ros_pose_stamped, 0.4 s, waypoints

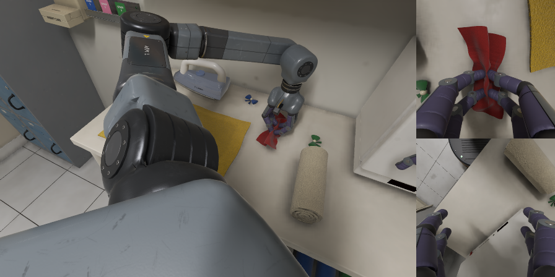R 607 104 198, 0 0 -100, 0 100 0, 151, tips 22 -87 176, 22 87 176, -22 87 176, -22 -87 176. L 506 529 17, 0 0 -100, -56 83 0, 0, tips 22 10 175, 22 -9 175, -22 -6 176, -22 14 175. Head 71 49. Camera 74 73 604, 21 62 -75, 95 -32 0
right_pose: {position: {x: 0.6073, y: 0.1043, z: 0.1982}, orientation: {x: 0.000, y: 1.000, z: 0.000, w: 0.000}}
right_gripper: {position: 0.1513}
right_thumb: {thumb_x: 0.0221, thumb_y: -0.0874, thumb_z: 0.1760}
right_index: {index_x: 0.0221, index_y: 0.0872, index_z: 0.1761}
right_middle: {middle_x: -0.0221, middle_y: 0.0872, middle_z: 0.1761}
right_ring: {ring_x: -0.0221, ring_y: -0.0872, ring_z: 0.1761}
left_pose: {position: {x: 0.5061, y: 0.5288, z: 0.0175}, orientation: {x: -0.291, y: 0.957, z: -0.001, w: 0.002}}
left_gripper: {position: 0.0000}
left_thumb: {thumb_x: 0.0224, thumb_y: 0.0099, thumb_z: 0.1746}
left_index: {index_x: 0.0221, index_y: -0.0093, index_z: 0.1750}
left_middle: {middle_x: -0.0221, middle_y: -0.0062, middle_z: 0.1757}
left_ring: {ring_x: -0.0221, ring_y: 0.0135, ring_z: 0.1750}
head: {pan: 1.244, tilt: 0.853}

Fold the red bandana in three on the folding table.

right_pose: {position: {x: 0.6080, y: 0.1050, z: 0.1976}, orientation: {x: 0.000, y: 1.000, z: 0.000, w: 0.000}}
left_pose: {position: {x: 0.5325, y: 0.4915, z: 0.0275}, orientation: {x: -0.368, y: 0.929, z: -0.037, w: 0.018}}
left_thumb: {thumb_x: 0.0222, thumb_y: -0.0102, thumb_z: 0.1640}
left_index: {index_x: 0.0221, index_y: 0.0210, index_z: 0.1574}
left_middle: {middle_x: -0.0221, middle_y: 0.0264, middle_z: 0.1561}
left_ring: {ring_x: -0.0221, ring_y: -0.0181, ring_z: 0.1584}
